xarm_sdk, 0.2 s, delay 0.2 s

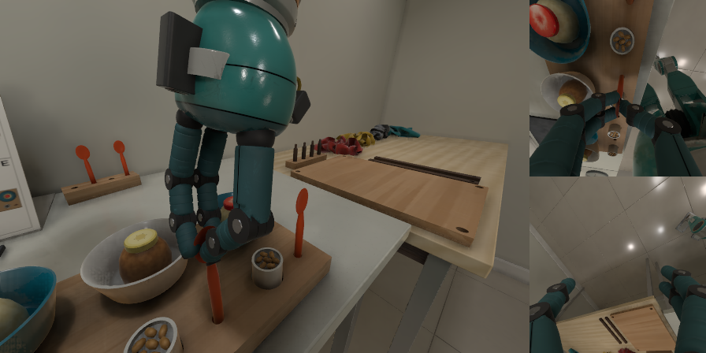R 271 -503 346, 20 -17 -97, -47 85 -25, 112, tips 0 -65 145, 12 64 147, -12 63 147. L 294 112 120, -18 17 -97, -46 -88 -7, 0, tips 0 8 144, 12 -5 146, -12 -5 146. Base. Head 19 22. Camera 196 31 222, 88 31 -37, 33 -94 0
right.set_servo_cartesian([271.5, -503.0, 346.4, -165.7, 5.1, -149.7])
right.set_gripper_position(756)
right.move_thumb(0.0, -65.5, 145.4)
right.move_index(11.5, 64.2, 146.9)
right.move_middle(-11.5, 63.4, 146.6)
left.set_servo_cartesian([294.0, 112.1, 120.2, -176.1, 13.7, -26.7])
left.set_gripper_position(0)
left.move_thumb(0.0, 7.7, 144.2)
left.move_index(11.5, -5.1, 146.0)
left.move_middle(-11.5, -5.4, 145.6)
base.move(0.0, 0.0, 0.0)
head.move(19.3, 22.0)

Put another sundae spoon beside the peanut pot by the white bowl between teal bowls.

right.set_servo_cartesian([271.4, -503.0, 346.2, -165.7, 5.1, -149.7])
right.set_gripper_position(760)
right.move_thumb(0.0, -65.4, 145.4)
right.move_index(11.5, 64.3, 147.0)
right.move_middle(-11.5, 63.7, 146.5)
left.set_servo_cartesian([294.0, 112.3, 113.7, -176.2, 13.7, -26.7])
left.move_thumb(0.0, 8.7, 144.2)
left.move_index(11.5, -6.1, 146.0)
left.move_middle(-11.5, -6.5, 145.6)
base.move(0.1, 0.0, 0.0)
head.move(19.2, 22.0)
